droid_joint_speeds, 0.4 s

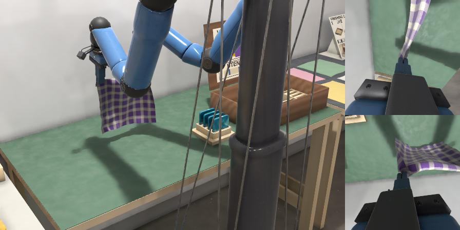R joints -22 26 92 -5 -107 -164, 579 -32 1096, 21 0 -98, -8 100 -2, 2. L joints -6 22 98 -1 -111 -85, 580 167 1096, 17 0 -99, -99 0 -17, 2. Torso joints 843. Base. Camera -880 863 1678, 74 -53 -42, -59 -81 -1

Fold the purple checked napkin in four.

[0.00, 0.00, 0.00, 0.00, 0.00, 0.00, 0.97, 0.00, 0.00, 0.00, 0.00, 0.00, 0.00, 0.97, 0.000, 0.000, 0.000, 0.000]
